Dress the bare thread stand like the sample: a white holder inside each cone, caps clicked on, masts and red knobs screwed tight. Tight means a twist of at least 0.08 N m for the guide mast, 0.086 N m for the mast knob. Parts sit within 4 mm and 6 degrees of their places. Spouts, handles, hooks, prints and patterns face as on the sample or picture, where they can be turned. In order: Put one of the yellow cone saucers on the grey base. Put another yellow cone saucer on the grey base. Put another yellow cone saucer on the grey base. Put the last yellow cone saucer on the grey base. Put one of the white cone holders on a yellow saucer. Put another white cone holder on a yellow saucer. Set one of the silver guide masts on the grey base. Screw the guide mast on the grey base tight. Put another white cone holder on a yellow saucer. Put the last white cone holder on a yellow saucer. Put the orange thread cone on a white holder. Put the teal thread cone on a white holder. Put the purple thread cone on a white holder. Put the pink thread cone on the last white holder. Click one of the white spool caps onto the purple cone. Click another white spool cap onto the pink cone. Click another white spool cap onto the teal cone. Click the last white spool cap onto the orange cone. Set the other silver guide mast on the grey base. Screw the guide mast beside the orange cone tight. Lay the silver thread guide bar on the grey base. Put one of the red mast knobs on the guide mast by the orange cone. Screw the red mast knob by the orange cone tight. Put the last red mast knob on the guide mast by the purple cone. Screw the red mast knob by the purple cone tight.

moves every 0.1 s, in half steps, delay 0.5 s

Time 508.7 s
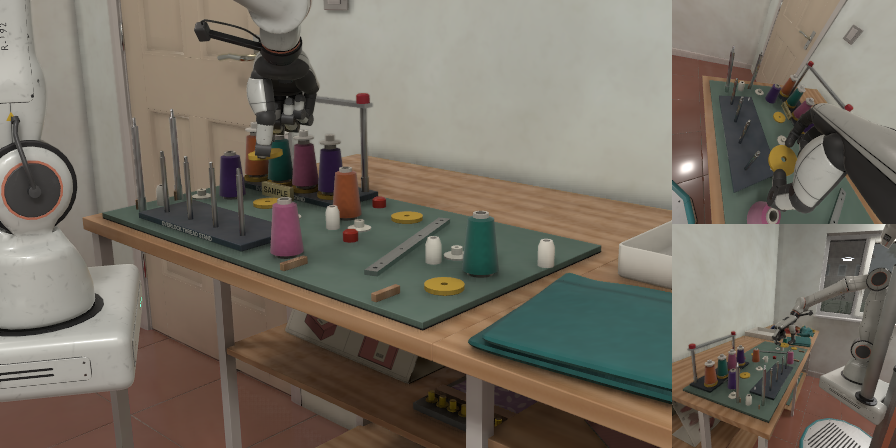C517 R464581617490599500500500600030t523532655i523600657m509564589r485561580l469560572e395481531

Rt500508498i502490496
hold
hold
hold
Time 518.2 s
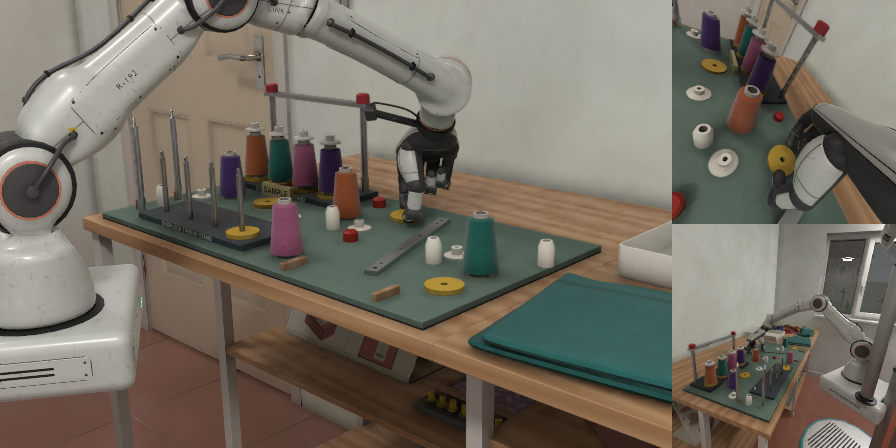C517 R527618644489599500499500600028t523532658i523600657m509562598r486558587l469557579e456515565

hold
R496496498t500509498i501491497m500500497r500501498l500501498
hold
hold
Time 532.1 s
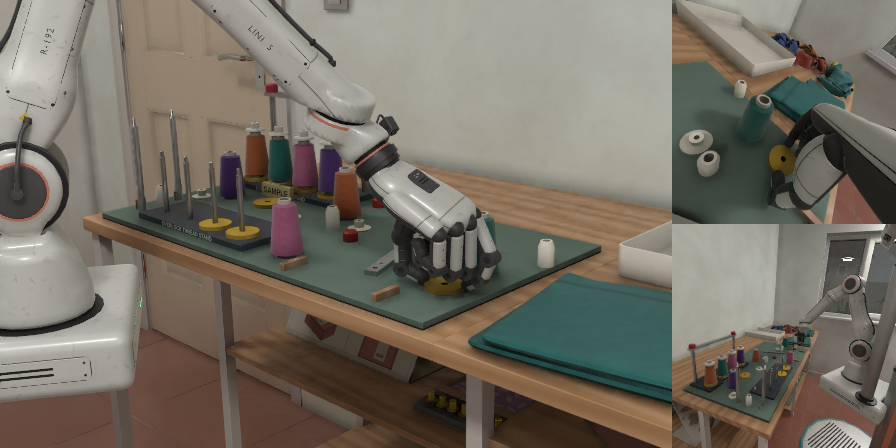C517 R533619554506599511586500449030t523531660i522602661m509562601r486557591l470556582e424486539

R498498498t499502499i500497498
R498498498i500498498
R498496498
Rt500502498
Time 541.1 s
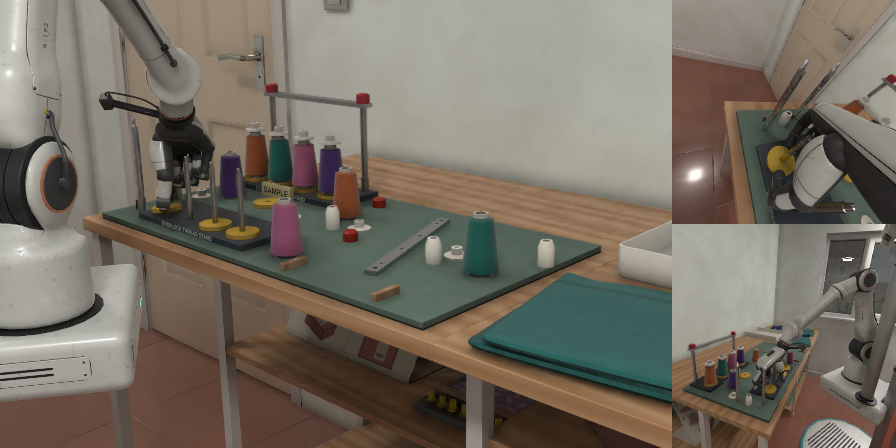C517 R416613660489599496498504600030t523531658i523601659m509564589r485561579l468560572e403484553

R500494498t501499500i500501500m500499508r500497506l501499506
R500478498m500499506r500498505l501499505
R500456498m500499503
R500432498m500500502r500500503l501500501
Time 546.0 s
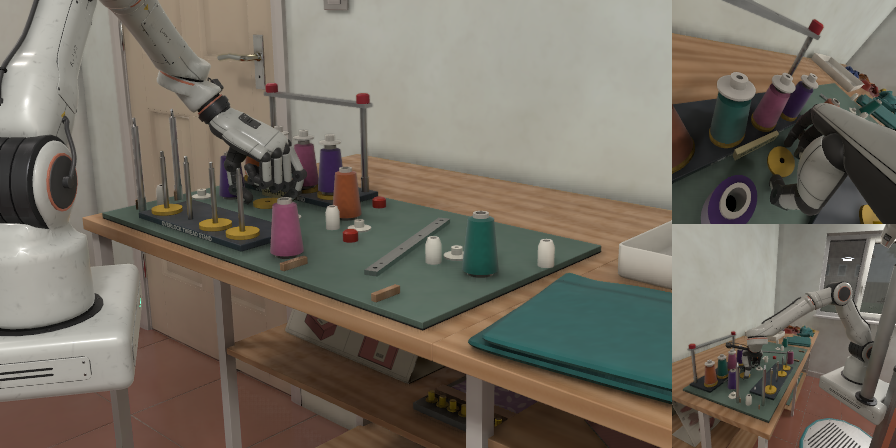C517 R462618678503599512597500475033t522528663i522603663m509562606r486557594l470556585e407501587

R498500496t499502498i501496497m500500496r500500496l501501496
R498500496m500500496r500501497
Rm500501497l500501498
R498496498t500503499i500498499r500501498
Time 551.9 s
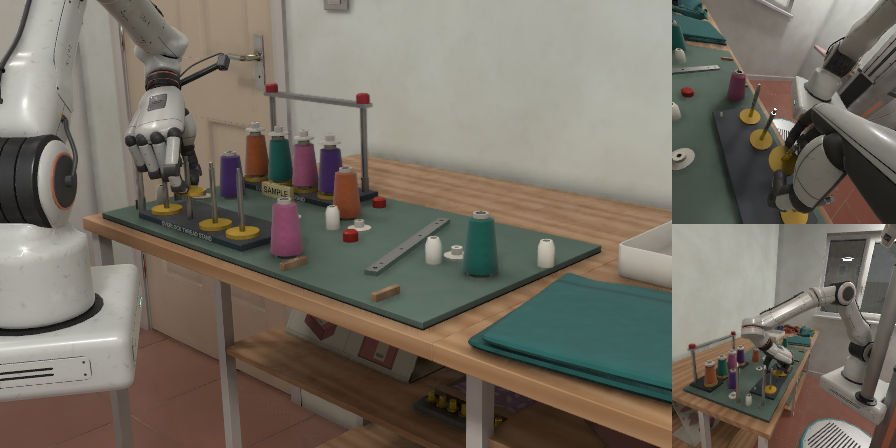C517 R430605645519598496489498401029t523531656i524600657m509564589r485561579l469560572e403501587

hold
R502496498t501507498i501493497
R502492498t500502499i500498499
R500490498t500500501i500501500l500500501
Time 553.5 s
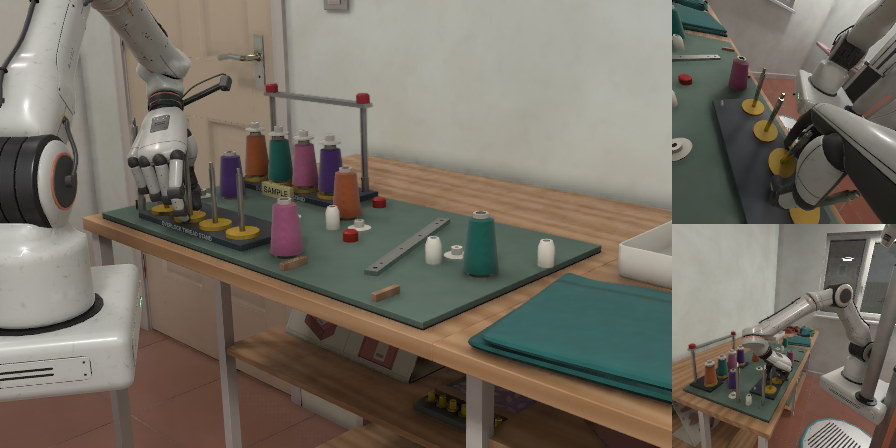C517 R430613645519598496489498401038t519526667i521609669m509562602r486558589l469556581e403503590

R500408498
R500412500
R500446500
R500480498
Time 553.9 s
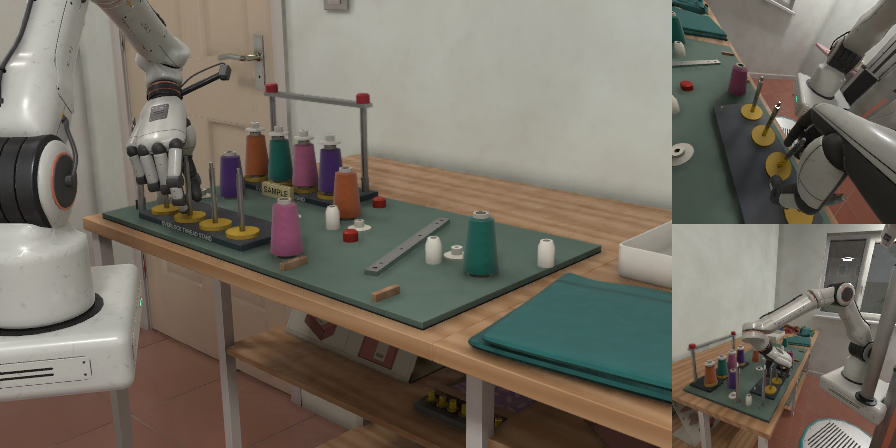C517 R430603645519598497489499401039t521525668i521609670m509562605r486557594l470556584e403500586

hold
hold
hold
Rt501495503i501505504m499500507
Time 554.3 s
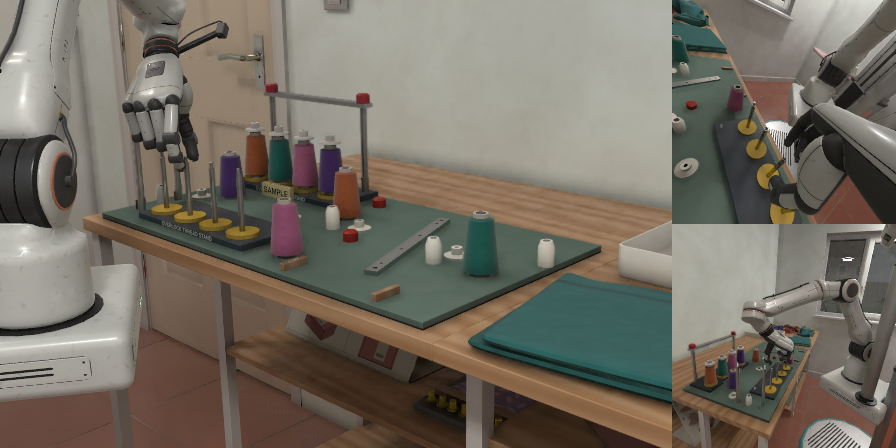C517 R430587645518598497489499401039t521525668i521609670m509562605r486557594l470556585e402497582

Rt502485507i504518508m498502529
Rt497472508i507528508m498531558
Rt500474505i507527503m500577561
Rt498478500i509519499m502573538
Rt502487498i506508499m502552510
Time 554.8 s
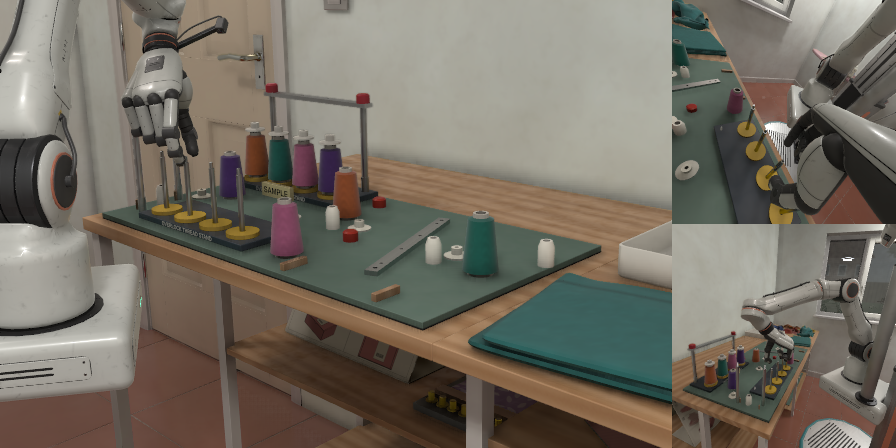C517 R430586645519598496489498401039t521525668i521609670m509562605r486557594l470556585e402497582

Rt501493499i503505499m501521500
hold
Ri500501500
hold
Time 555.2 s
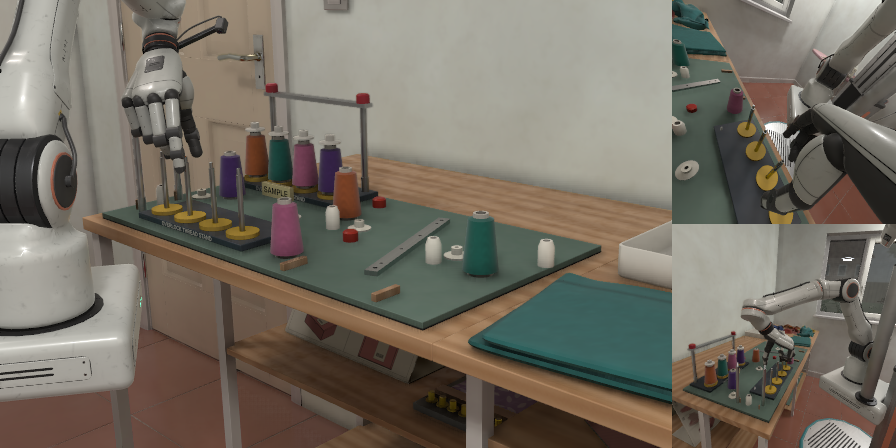C517 R430586645519598496489498401098t520497677i528639679m507595668r486557594l470556585e402497582

R507500489t500505501i500495501m500494500
R519502470t499510501i500489501m500489500
R533502447502500502500t499515501i500486501m500488500
R547504426502502504500t500513500i500489500m500488500
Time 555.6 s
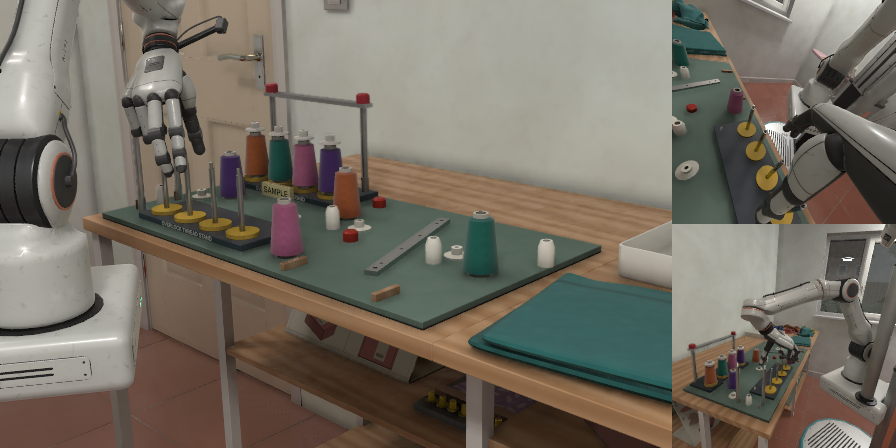C517 R430586645519598496489498401136t522484675i533649677m509648678r486557594l470556585e402497582

R554504415499502506500t500512500i500489500m500488500
R561504409499502506500t500512500i500490500m500488500
R565504414500502504500t500513500i501489500m500488500
R568504416500502504500t500511500i501489500m500488500
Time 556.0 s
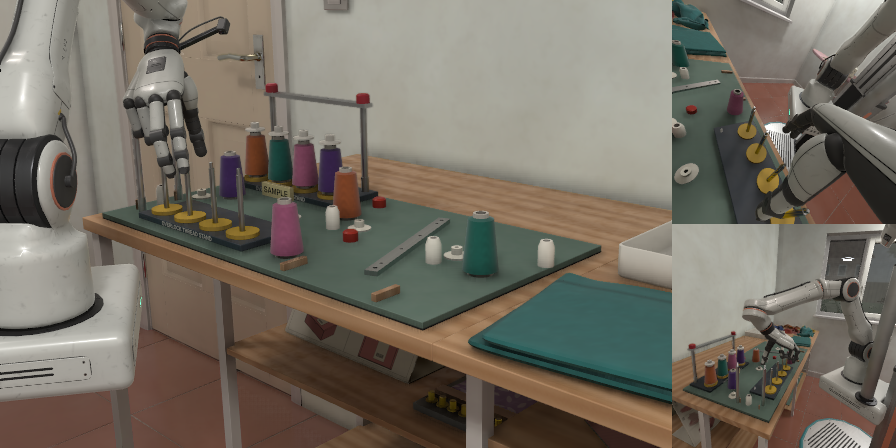C517 R432587642519598496489498401131t522490676i533642678m509643678r486557594l470556585e402496580

R576504421498500504500t500510500i500489500m500488500
R581502430498500504500t500510500i500489500m500488500
R589502436498502504500t500509500i500488500m500488500
R590502440500502504500t500509500i500488500m500488500
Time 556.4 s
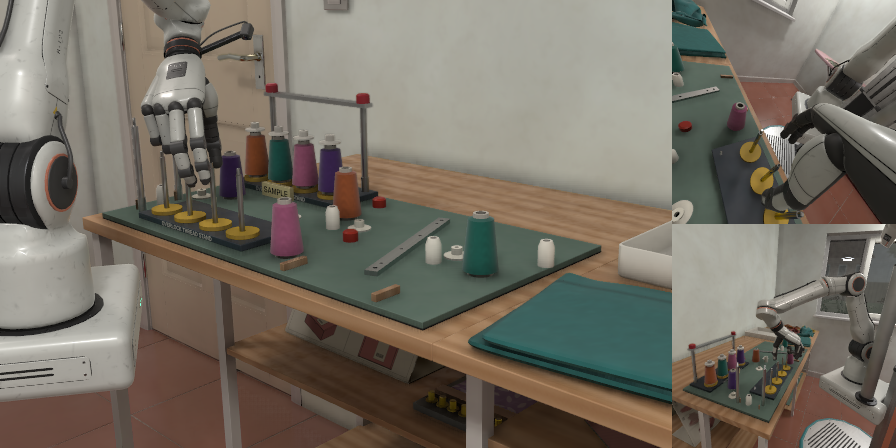C517 R443588625515599498488500401098t521507677i533626678m509627678r486557594l470556585e405489567

R594502445500502502500t500509500i500487500m500488500
R596502447500502502500t500510500i500494500m500495500
R599504451500502502500t500499500
R601506458500500502500t500503499i500496499m500497499r500500499l500500499
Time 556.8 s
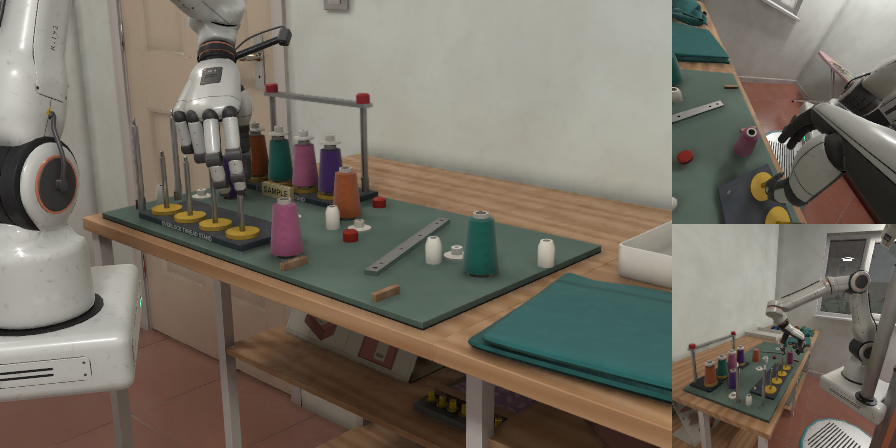C517 R458589609511599498488500401069t521521677i534612678m509611678r486557594l470556585e408486558

R604506466498500502500t500501500i500497500m500497500r500499500l501500500
R607508474500502502500t500505500
R608510480500502502500t500504500r500500501l500500501
R608512486500500502500t500505499i499498499m500498499r500500499l500500499
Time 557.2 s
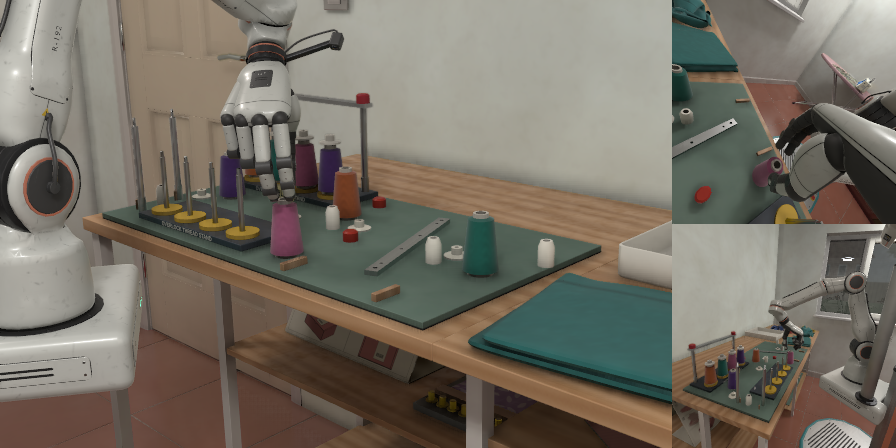C517 R478590597507600499486500401043t521533677i534597678m509597678r486557594l470556585e414486556

R605514492500500502500t500501500i500500499m501500500r500501500l501500500
R603514494502500502500i500501500m500501500l501500500
R583516494r500500501
R547524496
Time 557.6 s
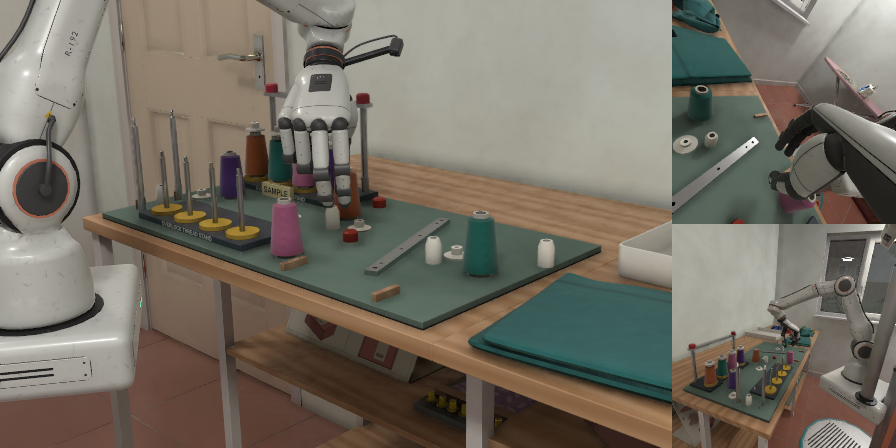C517 R500592589503600499485500401038t521535677i534594678m509595678r486557594l470556584e425491559

R518524498
hold
R502502498
R500500500
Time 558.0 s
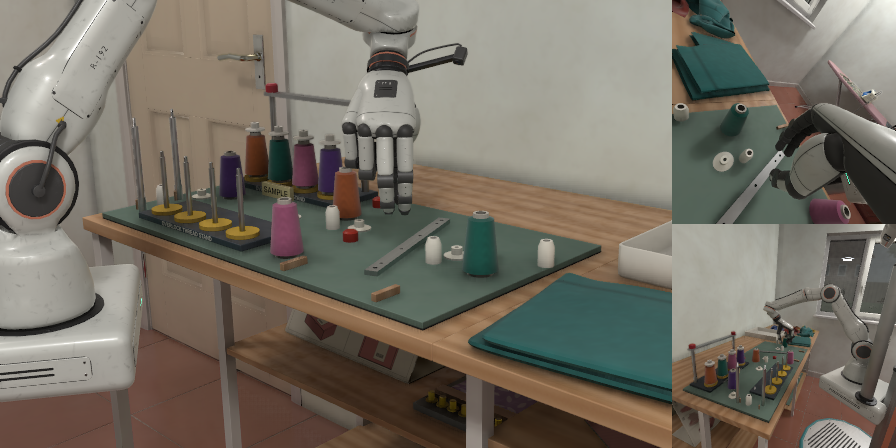C517 R522595587499600499484499401035t521538676i534594678m509594678r486557594l470556584e441501564

hold
hold
hold
hold
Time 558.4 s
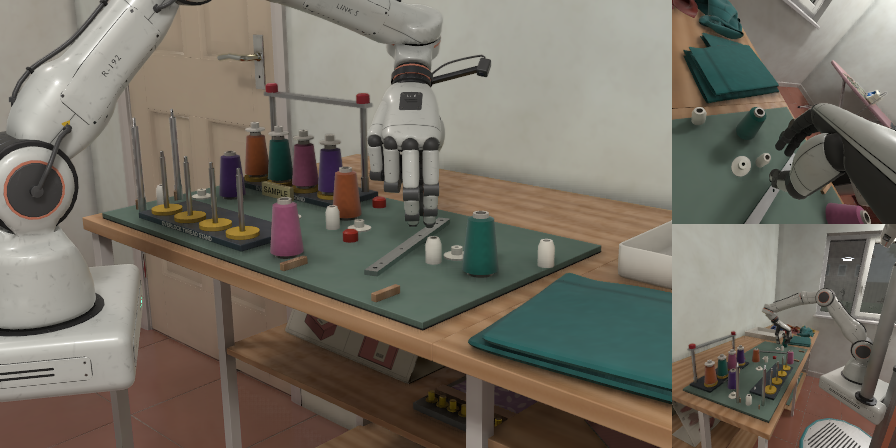C517 R529599586499600499484499401036t521538676i534595678m509595678r486557594l470556585e446505566

hold
R496496498
hold
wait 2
R507512491
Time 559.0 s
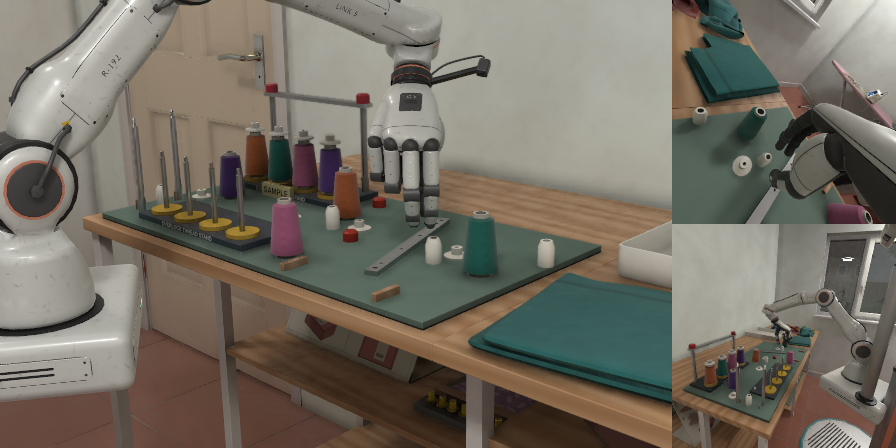C517 R529599587500600500485500401036t521538676i534595678m509595678r486557594l470556585e446505566

R515524485
R516530483
R509526487
R503524492500500500500
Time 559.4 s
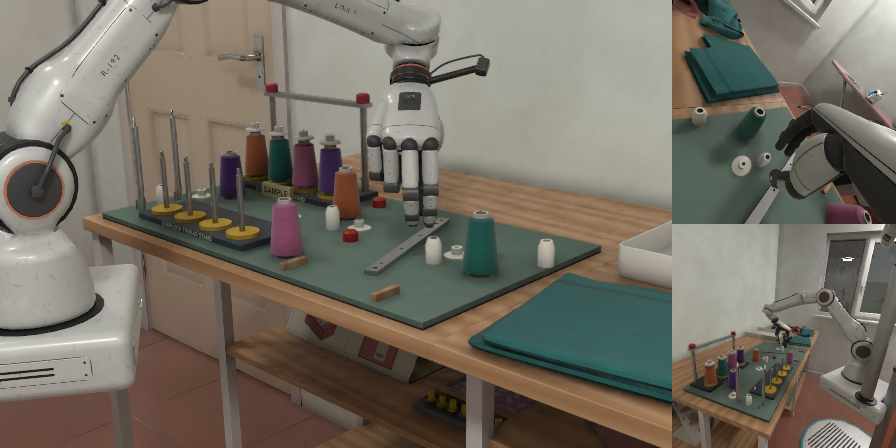C517 R529599587500600500485500401036t521538676i534595678m509595678r486557594l470556585e446505566

R500522498
R500520500
R498518498
R498510498
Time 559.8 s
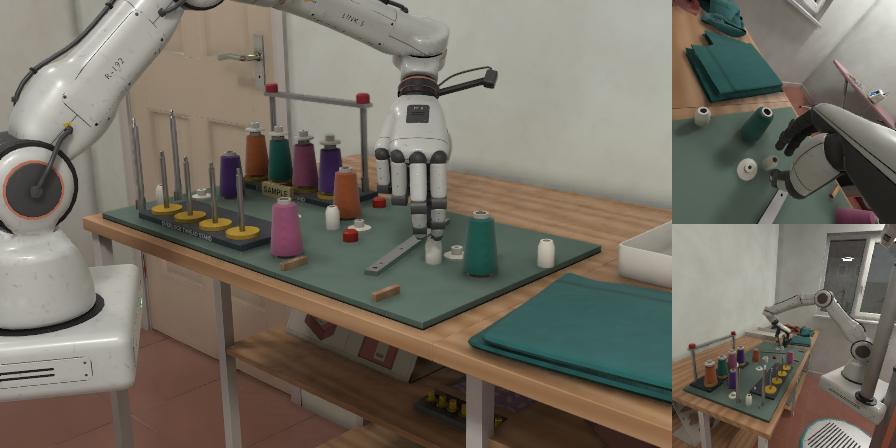C517 R532604584500600500484500401036t521538676i534595678m509595678r486557594l470556585e448507566

R498502498
hold
hold
Rt500505500i500495500m500495500
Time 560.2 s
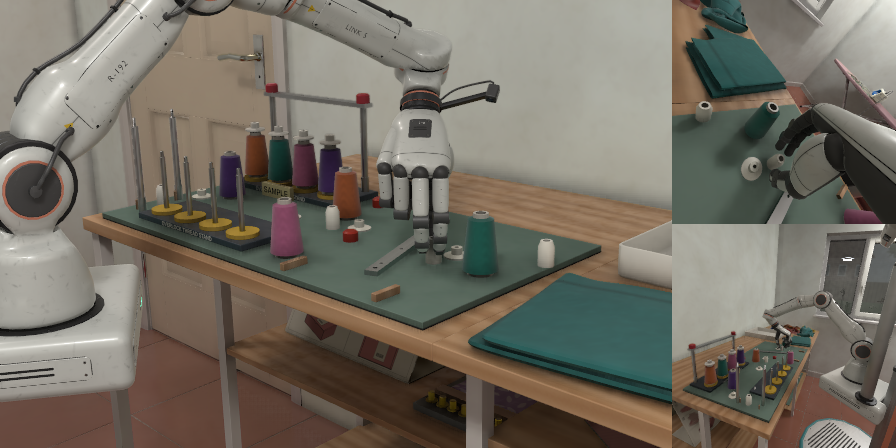C517 R532610584500600499484499401036t521538676i534595678m509595678r486557594l470556585e450509566

R498500498
Rt500505500i500495500m500495500
R498500498t500504500i500495500m500495500
Rt500503500i500495500m500495500
Rt500504500i500494500m500495500
Rt500504500i500494500m500495500
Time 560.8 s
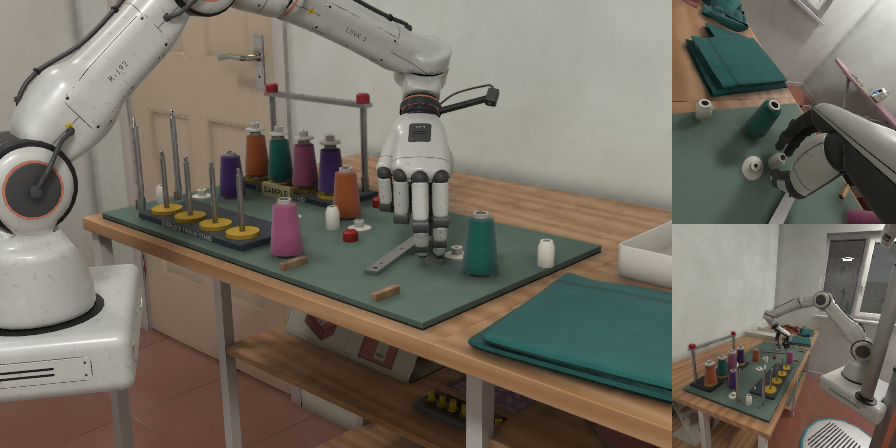C517 R532611584500600500484500401034t521539676i534594678m509594678r486557594l470556585e450509567

Rt500499500i500499500m500495500
R498496498m500495500
R498478498t500503499i499496499m500500499
R494458499500498500500t501510498i499494499m500499499r500500498l500500499
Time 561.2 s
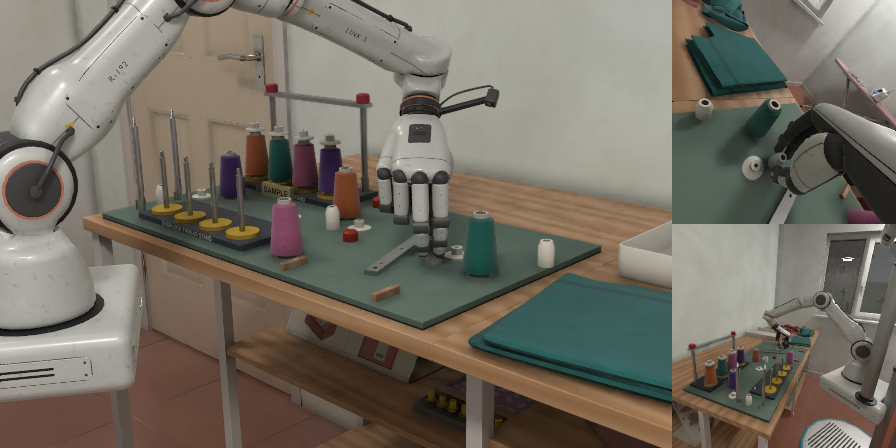C517 R532611584500600500484500401021t522545677i534587678m509587678r486557594l470556585e450509567

R477452508500486500500t501514497i499493498m500498498r500500496l500500496
R456456516500474500500t501509498i499494498m500498499r500500496l501500496
R444464521500468500500t501508498i499493498m500497499r500500496l501501496
R440470522500466500500t502510498i498492498r500500496l501501496
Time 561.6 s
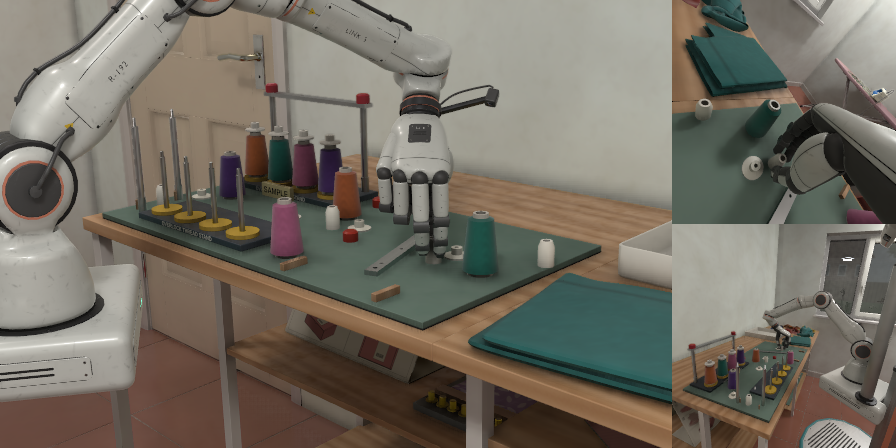C517 R532611584500600500484500401018t521544677i534585679m509581678r486557594l470556585e450509566

R440476522500466500500t502511497i498491497m500496498r500501496
R440474522500464500500t502513496m500496498r500501496l500501497
R442474520500464500500t503515496i498490497m500495498r500501496l500501497
R442474520500466502500r500501496l500501497
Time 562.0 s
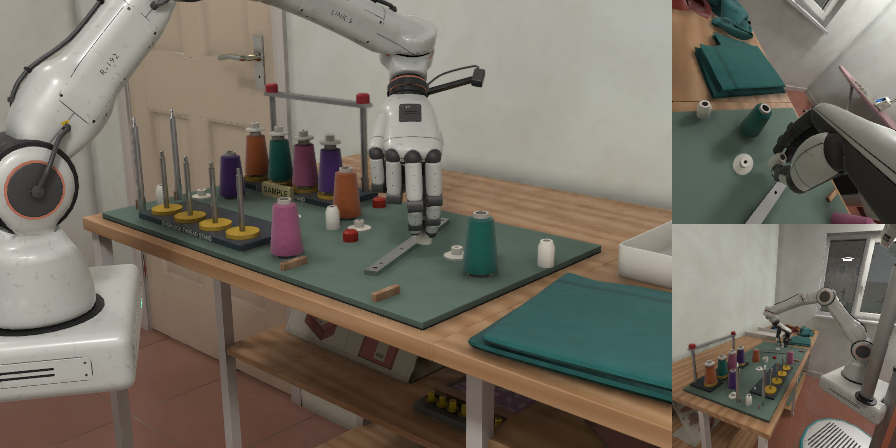C517 R527602586500600500495500400014t521547676i534584679m509581677r486557590l470556581e443503565

R440474522500466502500i498489496r499501496l500501497
R440474522500466500500r499501497
R440474522500466500500
R442474522500464502500r500502499l500501499
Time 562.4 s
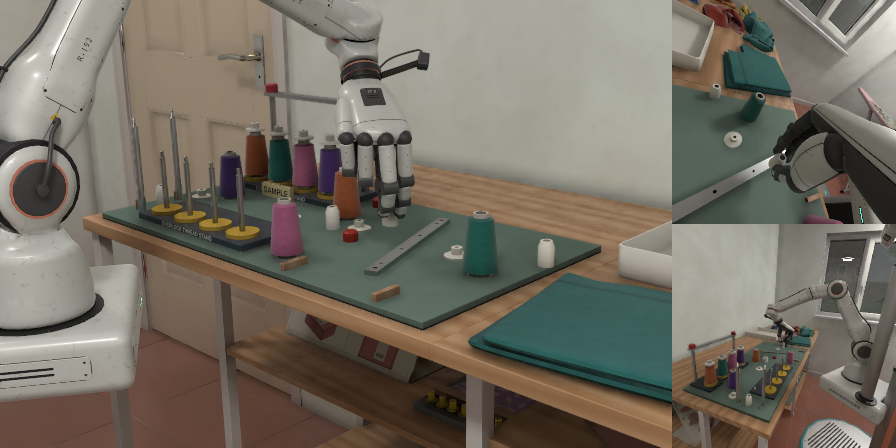C517 R514597591500600500521500402014t520547677i534584679m509580677r486557586l470557577e429493561

R442474522502464502500
R442474520502464502500
R442474520500466500500r499502499
R442476522500466500500
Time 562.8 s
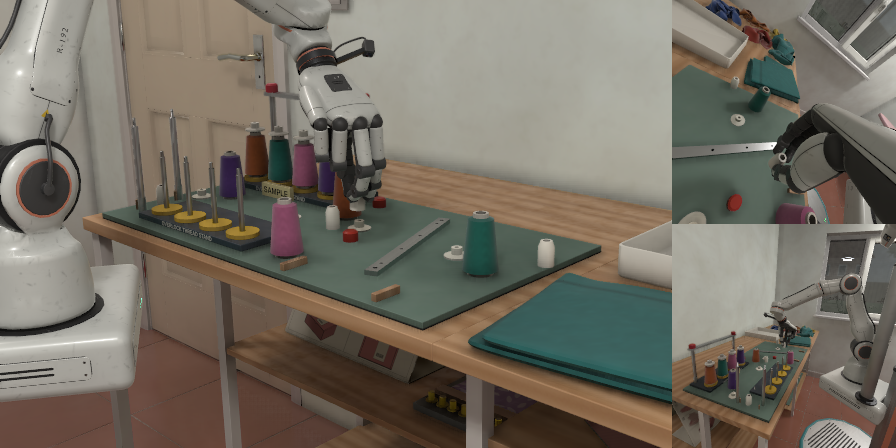C517 R502591597500600499546499411013t521547677i535583679m509580677r486558581l469559573e417487555

R442476522502464502500
R442474520502464502500
R442474520502466502500
R442476522500466502500
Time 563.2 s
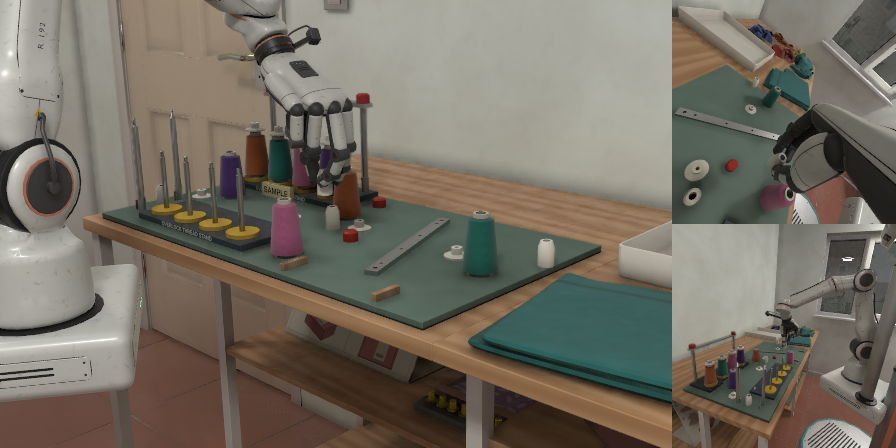C517 R489586602500600499569500427013t521547677i535583679m509580677r486560580l469560572e406483546

R442476522500464502500t504515495m499496498
R444474523502464500500
R444474521502466502500
R446478521502468502500
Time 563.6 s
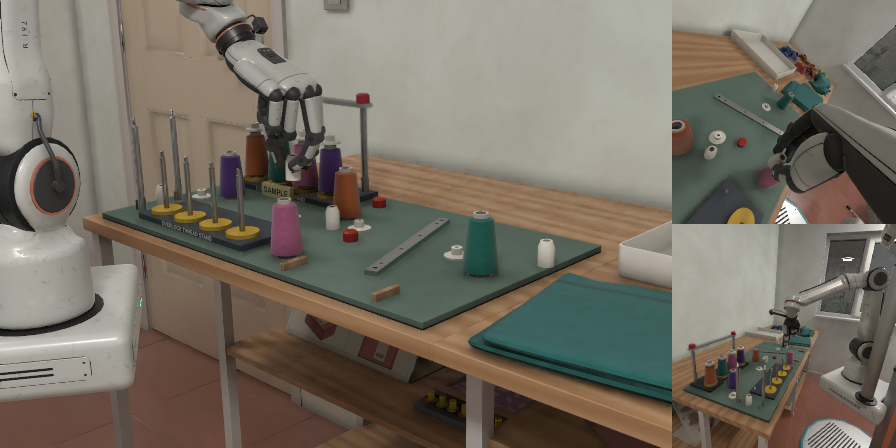C517 R476581607501600499586499448013t521547677i535583679m509580677r485561579l469560572e398481536

R460496514502476502500
R477514508502486502500
R492516503500494502500i497488496m500497499
R498506500t503510498i497490497m501500500
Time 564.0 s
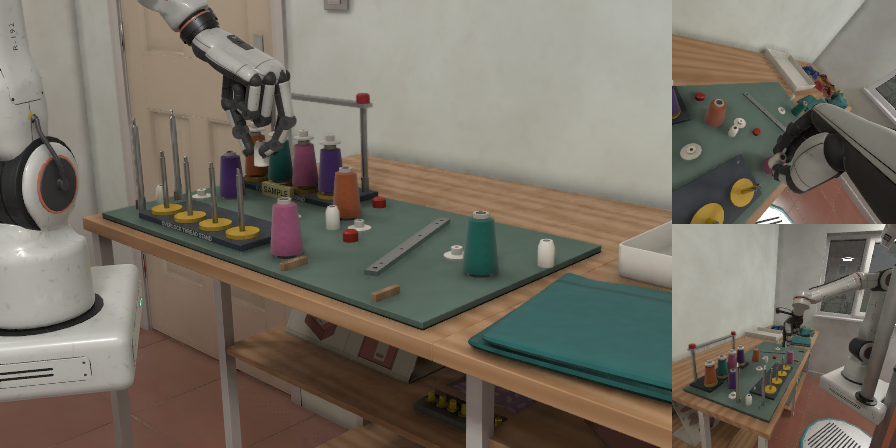C517 R464576613501600499596499473013t521548676i535584679m508580677r485561579l469560572e393481526

R500502498
R500500498502500502500i498490497
hold
hold
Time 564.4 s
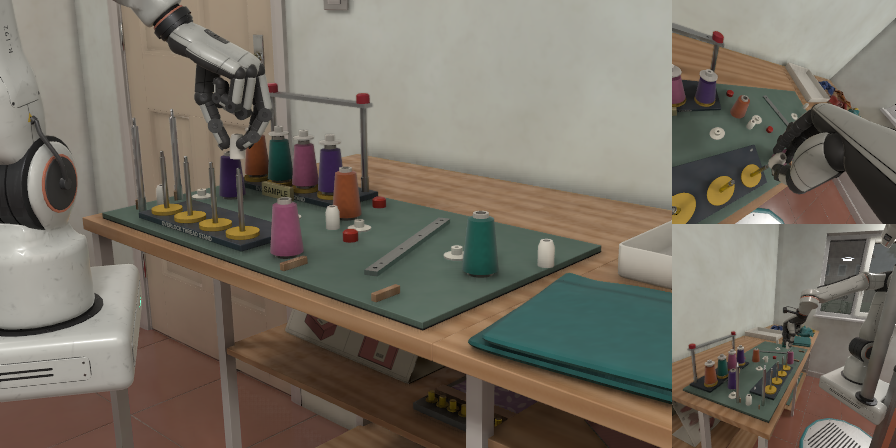C517 R455575616501600499600499491013t521548676i535584679m508580677r485561579l469560572e392482520

hold
hold
hold
R502500496
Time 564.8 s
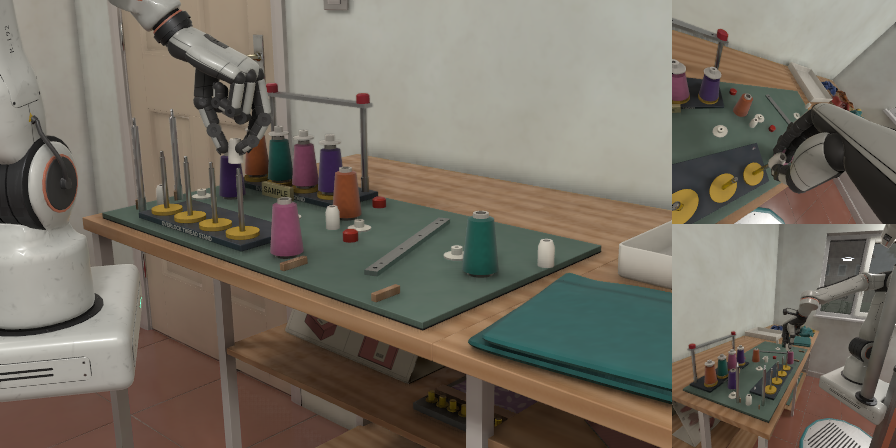C517 R454576617500600499600500492014t521547677i534584679m509580677r485561579l469560572e392482520

hold
hold
R500500498500500498500
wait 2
R502504496506500497500
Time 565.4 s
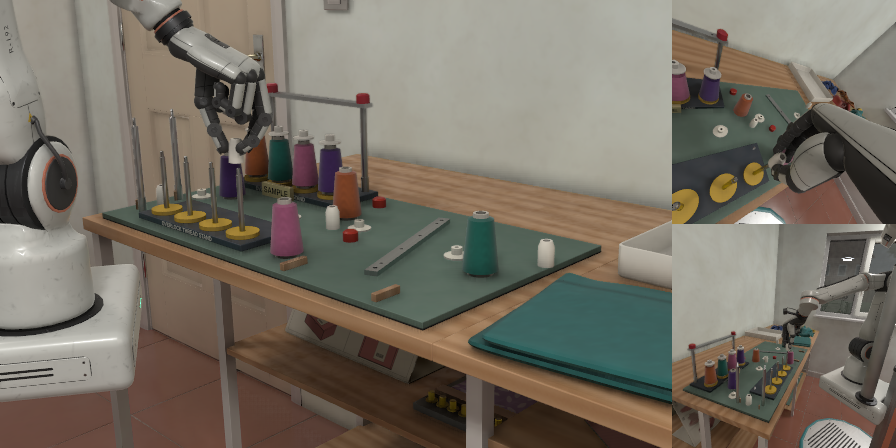C517 R455576617500600499600500492014t521547677i534584679m509580677r485561579l469560572e392482520

R503512492511500493500
R501518492t503511497i497489496m500499500
R498526496
R500542500500500498500
